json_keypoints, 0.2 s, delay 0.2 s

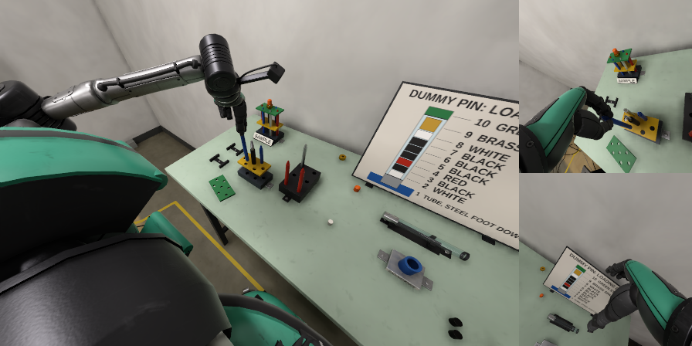R 564 -88 1314, 0 0 -100, 100 0 0, 96, tips 15 -12 123, 21 106 124, 4 106 125, -13 107 122, -28 104 102. L 397 375 1063, 0 0 -100, -73 -68 0, 1, tips 16 -38 124, 24 -54 125, 7 -56 126, -10 -43 56, -22 -42 51. Base. Head 39 43. Camera 100 52 1341, 51 45 -73, 62 -78 -5
{"right": {"points": [564.5, -87.8, 1433.9, 506.1, -87.8, 1314.1, 622.1, -87.8, 1313.7], "thumb": [14.9, -12.0, 123.1], "index": [21.1, 105.6, 124.2], "middle": [3.9, 106.3, 125.3], "ring": [-12.5, 106.7, 121.6], "little": [-28.2, 104.4, 102.2]}, "left": {"points": [397.2, 374.7, 1183.0, 389.6, 367.7, 1063.0, 405.2, 382.3, 1063.1], "thumb": [16.0, -38.5, 123.8], "index": [23.8, -53.8, 124.6], "middle": [6.6, -55.9, 125.5], "ring": [-10.4, -43.0, 55.7], "little": [-21.9, -41.7, 51.0]}, "base": [0.0, 0.0, 0.000], "head": [0.675, 0.755]}

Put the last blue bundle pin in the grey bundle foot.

{"right": {"points": [564.1, -87.8, 1434.1, 505.7, -87.8, 1314.3, 621.7, -87.8, 1313.9]}, "left": {"points": [396.7, 374.4, 1170.2, 390.0, 367.9, 1050.1, 404.6, 381.5, 1050.2], "thumb": [14.1, -55.4, 117.8], "index": [22.2, -47.1, 122.2], "middle": [5.7, -44.2, 119.5], "ring": [-10.6, -42.6, 55.8], "little": [-21.3, -40.9, 51.3]}, "base": [0.1, 0.0, 0.000]}
